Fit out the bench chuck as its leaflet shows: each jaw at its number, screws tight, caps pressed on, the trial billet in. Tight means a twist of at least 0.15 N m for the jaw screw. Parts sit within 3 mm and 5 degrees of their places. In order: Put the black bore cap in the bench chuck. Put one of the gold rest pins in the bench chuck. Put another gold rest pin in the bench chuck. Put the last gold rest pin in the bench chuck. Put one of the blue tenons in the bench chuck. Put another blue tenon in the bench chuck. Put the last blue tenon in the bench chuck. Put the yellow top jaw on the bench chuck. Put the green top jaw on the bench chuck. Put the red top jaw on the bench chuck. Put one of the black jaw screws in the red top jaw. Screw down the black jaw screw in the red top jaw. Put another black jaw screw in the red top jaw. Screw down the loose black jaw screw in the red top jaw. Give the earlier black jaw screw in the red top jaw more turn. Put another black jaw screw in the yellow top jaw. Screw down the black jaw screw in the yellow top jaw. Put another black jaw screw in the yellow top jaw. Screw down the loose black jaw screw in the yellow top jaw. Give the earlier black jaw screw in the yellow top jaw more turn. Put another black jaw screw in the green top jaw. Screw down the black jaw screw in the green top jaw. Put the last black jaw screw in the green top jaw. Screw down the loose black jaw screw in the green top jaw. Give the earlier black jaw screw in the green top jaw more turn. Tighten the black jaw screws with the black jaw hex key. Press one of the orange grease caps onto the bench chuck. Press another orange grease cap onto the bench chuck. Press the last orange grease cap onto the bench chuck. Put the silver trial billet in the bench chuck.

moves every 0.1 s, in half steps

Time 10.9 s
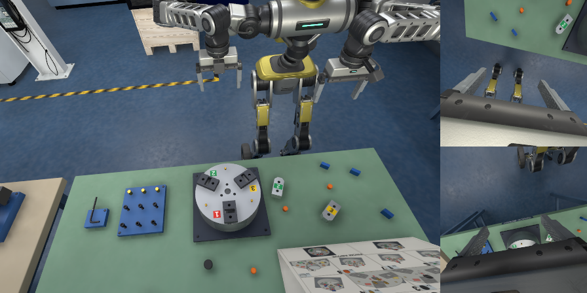C554 R494622400500600500600500507110e449583455 L583623382500600500400500493110e650579405

hold
B500500498
B500500494
B500500488
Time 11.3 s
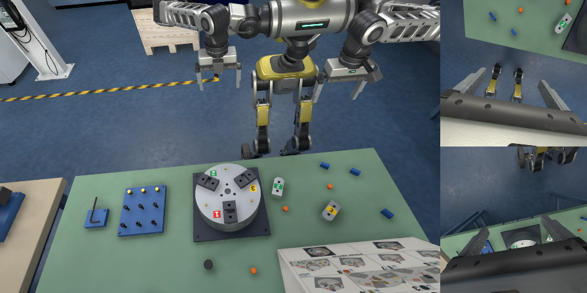C554 R493621401500600500600500505110e449583456 L581623382500600500400500495110e650579404

B500500481
B500500475
B500500469
R499500502 L498500499 B500500463
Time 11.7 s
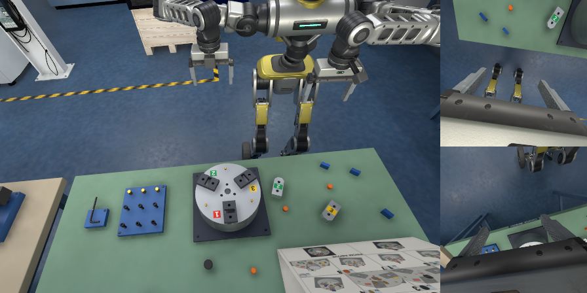C554 R487621408500600500600500497110e448583465 L573623382500600500400500503110e644579399

B500500457
B500500452
B500500447
B500500442
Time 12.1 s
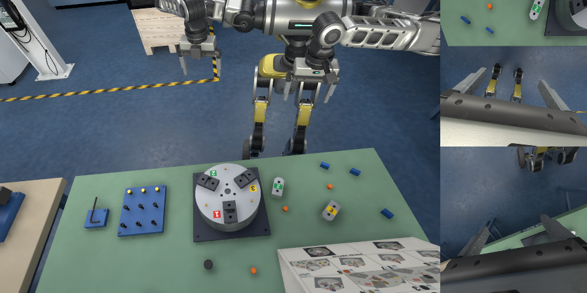C554 R476621422500600500598500482110e446583483 L558623383500600500402500517110e631579391

B500500437
R497500501 L499500502 B500500433
B500500429
B500500426
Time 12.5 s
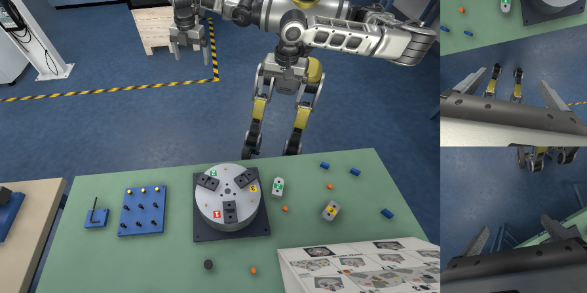C554 R466622444500600500593500463110e449584509 L538623389500600500407500537110e612579381

B500500423
B500500420
B500500418
B500500416
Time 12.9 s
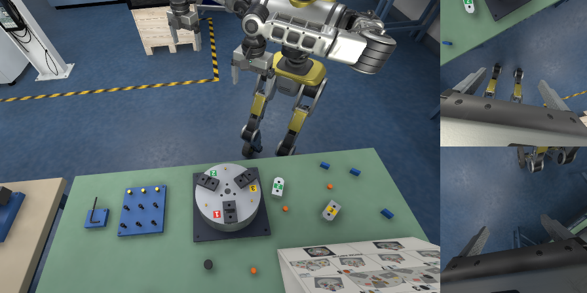C554 R460621471500600500581500442110e459584538 L517623401500600500419500558110e586579376

B500500415
B500500414
B500500414
B500500414
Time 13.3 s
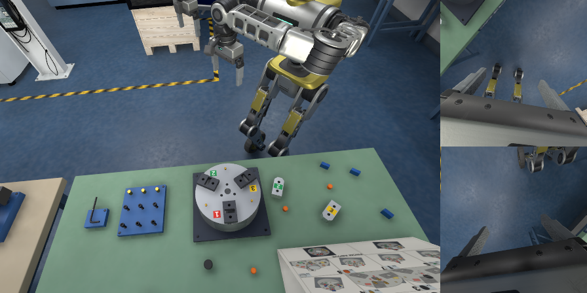C554 R461621502500600500563500423110e477584566 L498623419500600500436500577110e559579376

B500500415
B500500416
B500500417
B500500419
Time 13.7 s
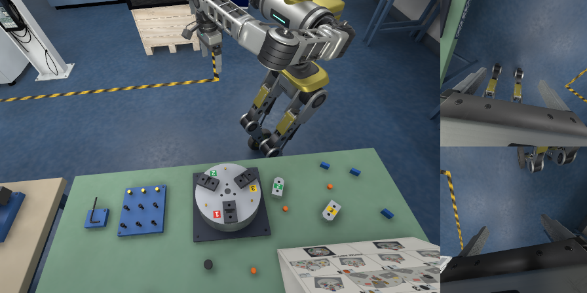C554 R469621530500600500542500409110e501584588 L484623440500600500458500591110e532579384

B500500422
B500500425
B500500428
B500500431
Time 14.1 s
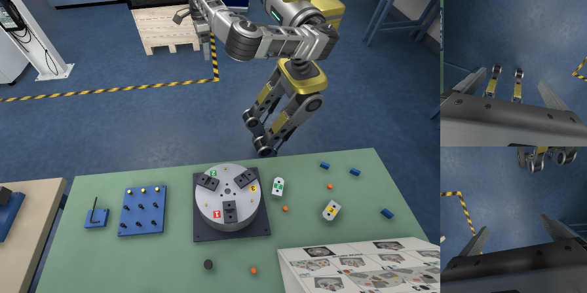C554 R482621552500600500521500402110e527584603 L477623462500600500479500598110e511579396

B500500435
B500500440
B500500445
B500500450
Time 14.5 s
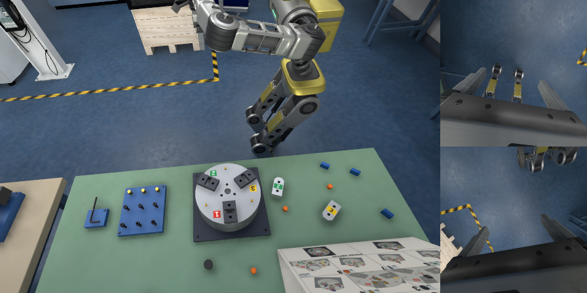C554 R496621568500600500503500400110e549584610 L475623479500600500497500600110e497579410

B500500455
B500500460
R499500497 B500500466
B500500473
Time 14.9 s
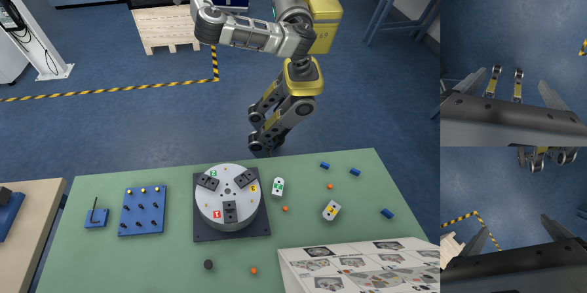C554 R506622576500600500492500400110e565583612 L475623491500600500508500600110e488579420

B500500479
L499500497 B500500485
R498500499 B500500491
hold
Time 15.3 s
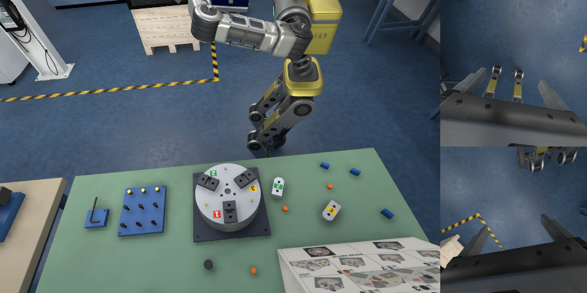C554 R509622579500600500488500401110e571583612 L475623495500600500512500599110e485579424

B502500503
B505500510
B509500516
B512500522
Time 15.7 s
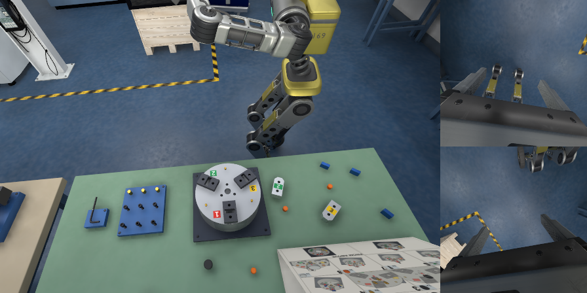C554 R503621576500600500492500400110e566583612 L472623491500600500508500600110e485580422

B515500528
B518501535
L499500497 B521501540
B523501546
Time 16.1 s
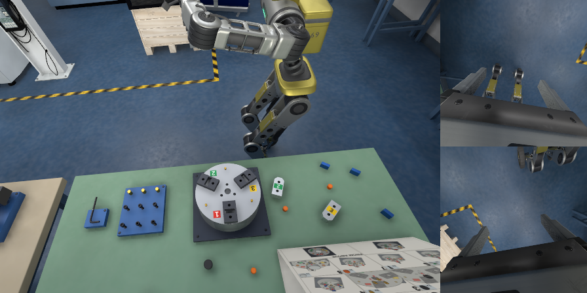C554 R485621569500600500502500400110e545583611 L464623480500600500497500600110e484580413

R498500499 B526501551
B529502556
R499500497 B531502560
B533502564
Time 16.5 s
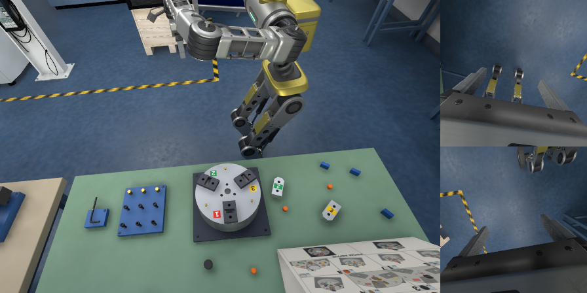C554 R459622552500600500519500402110e512582604 L453623462500600500480500598110e484580400

B536502568
B538502572
B539503576
B540503579
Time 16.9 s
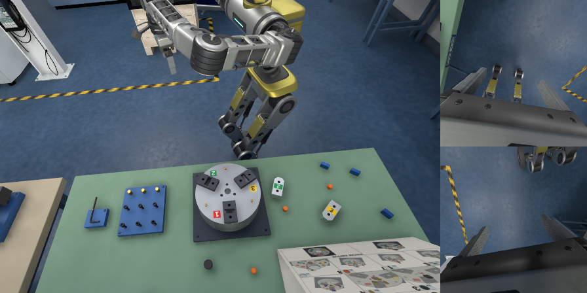C554 R430622525500600500541500409110e472582588 L444623436500600500459500591110e488580382

R501500498 L503500499 B542503581
B543503582
B543503584
B544504586
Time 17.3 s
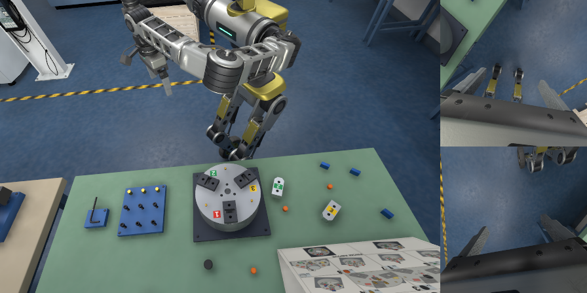C554 R406622488500600500562500421110e431582560 L442623405500600500438500578110e497580364

B545504586
B545504586
B544503586
B543503585
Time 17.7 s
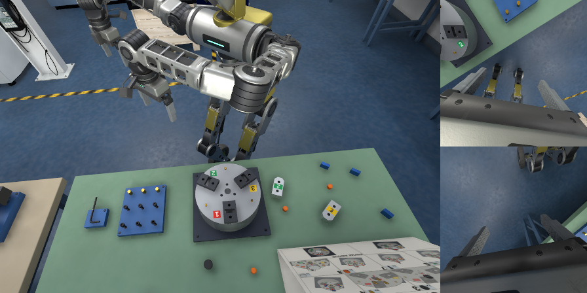C554 R391622444500600500580500440110e397582520 L447623373500600500420500560110e511580347

B543503584
B543503582
B542503580
B540503578
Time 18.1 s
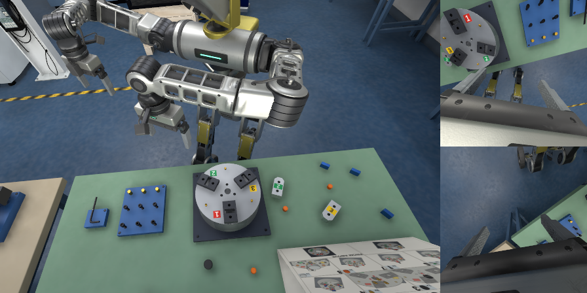C554 R388622400500600500592500461110e375582474 L460623344500600500408500539110e528580336

B538503575
B537503571
B535502567
B533502564
